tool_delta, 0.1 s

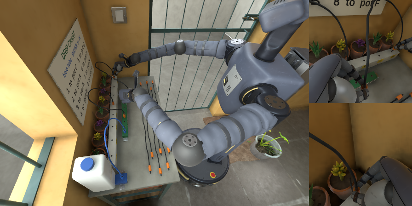R -265 651 840, -50 78 -37, -60 -1 80, 1, tips 16 36 124, 16 59 126, 7 45 63, -10 43 56, -22 41 51. L -111 579 582, 16 67 72, 98 -18 -5, 1, tips 16 -36 124, 16 -59 126, 7 -45 63, -10 -43 56, -22 -42 51. Base. Camera 751, 4 75 66, 100 -6 0

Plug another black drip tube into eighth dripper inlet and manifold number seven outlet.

R498500502496502497499t500514495i502486495m500500500r500500500l501499501 L500500500500500500499t500486495i502514495m500500500r500500500l501501501 B500500500
